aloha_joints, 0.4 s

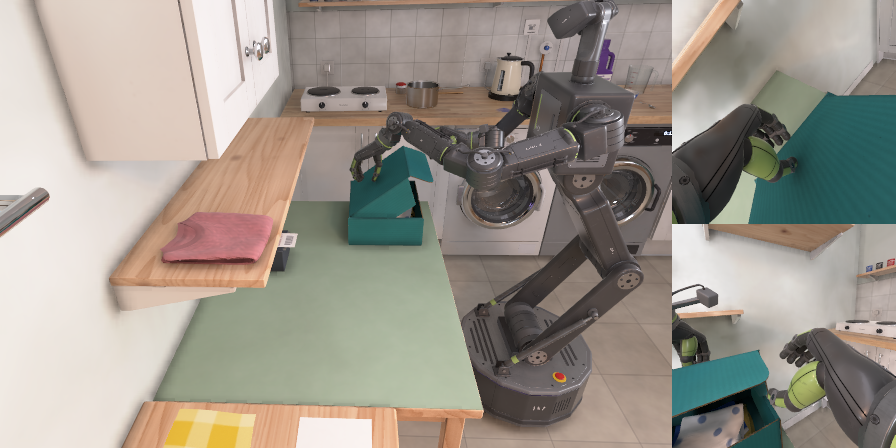R joints 25 28 -63 138 -48 -99 105, 438 -111 1044, 82 20 -53, 51 -68 53, 50, tips 15 14 124, 21 79 125, 4 79 125, -13 80 121, -27 82 109. L joints 74 12 -64 66 48 -71 29, 647 23 1000, 0 1 -100, -94 33 0, 27, tips 15 -26 124, 21 -68 125, 4 -67 125, -12 -68 121, -28 -70 109. Torso joints 459. Base. Camera 668 1381 1625, 6 -86 -51, -100 -5 -3
[1.285, 0.215, -1.111, 1.157, 0.837, -1.235, 0.501, 0.28, 0.015, -0.026, 0.124, 0.021, -0.068, 0.125, 0.004, -0.067, 0.125, -0.012, -0.068, 0.121, -0.028, -0.070, 0.109, 0.444, 0.485, -1.105, 2.404, -0.830, -1.730, 1.826, 0.52, 0.015, 0.014, 0.124, 0.021, 0.079, 0.125, 0.004, 0.079, 0.125, -0.013, 0.080, 0.121, -0.027, 0.082, 0.109, 0.459, 0.000, 0.000, 0.000]

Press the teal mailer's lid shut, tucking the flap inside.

[1.278, 0.219, -1.113, 1.164, 0.832, -1.232, 0.508, 0.30, 0.016, -0.023, 0.125, 0.021, -0.068, 0.125, 0.004, -0.067, 0.125, -0.012, -0.068, 0.121, -0.028, -0.070, 0.109, 0.522, 0.424, -1.203, 2.369, -0.863, -1.739, 1.612, 0.52, 0.015, 0.014, 0.124, 0.021, 0.079, 0.125, 0.004, 0.079, 0.125, -0.013, 0.080, 0.121, -0.027, 0.081, 0.109, 0.460, 0.000, 0.000, 0.000]
